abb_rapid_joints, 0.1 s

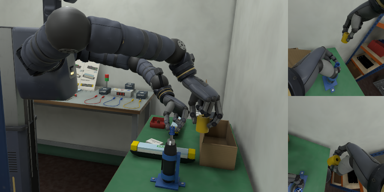R joints 121 58 -123 103 -112 71 -101, 585 -362 272, 0 0 -100, 85 -52 0, 29, tips 15 24 124, 23 68 125, 8 68 125, -10 43 56, -22 42 51. L joints 79 4 -94 80 62 -26 85, 516 -257 208, -29 -71 -64, -92 38 0, 5, tips 15 -32 124, 16 -60 125, 7 -45 63, -10 -43 56, -22 -42 51. Torso joints 723. Base. Camera 373 -1054 516, 5 97 -24, 100 -4 5
T_ROB_R: MoveAbsJ [121.4,58.4,-123.5,102.8,-112.3,70.6,-100.5], vmax, fine, tool0;
T_ROB_R: g_MoveTo 29.1;
T_ROB_R: Set_thumb [15.0,23.9,124.1];
T_ROB_R: Set_index [23.4,68.3,124.9];
T_ROB_R: Set_middle [7.6,67.8,125.0];
T_ROB_R: Set_ring [-10.3,43.1,55.9];
T_ROB_R: Set_little [-22.0,42.1,50.7];
T_ROB_L: MoveAbsJ [79.3,3.6,-94.0,80.0,61.8,-26.2,84.7], vmax, fine, tool0;
T_ROB_L: g_MoveTo 5.3;
T_ROB_L: Set_thumb [15.2,-32.0,123.6];
T_ROB_L: Set_index [15.7,-60.2,125.1];
T_ROB_L: Set_middle [7.0,-44.5,63.2];
T_ROB_L: Set_ring [-10.1,-43.4,55.5];
T_ROB_L: Set_little [-22.1,-42.0,50.6];
Set_torso [723.2];
Set_base [0.0,0.0,0.0];

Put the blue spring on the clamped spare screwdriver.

T_ROB_R: g_MoveTo 14.0;
T_ROB_R: Set_thumb [17.6,48.6,116.2];
T_ROB_R: Set_index [21.2,53.3,120.1];
T_ROB_R: Set_middle [7.3,58.3,121.3];
T_ROB_R: Set_ring [-10.6,42.6,55.7];
T_ROB_R: Set_little [-21.5,41.7,51.0];
T_ROB_L: MoveAbsJ [77.6,3.3,-94.3,79.1,60.5,-25.4,84.4], vmax, fine, tool0;
T_ROB_L: g_MoveTo 0.0;
T_ROB_L: Set_thumb [16.0,-43.4,120.5];
T_ROB_L: Set_index [17.6,-48.1,121.1];
T_ROB_L: Set_middle [6.9,-44.6,63.2];
T_ROB_L: Set_ring [-10.2,-43.7,55.3];
T_ROB_L: Set_little [-21.7,-42.0,50.6];
Set_base [0.1,0.0,0.0];
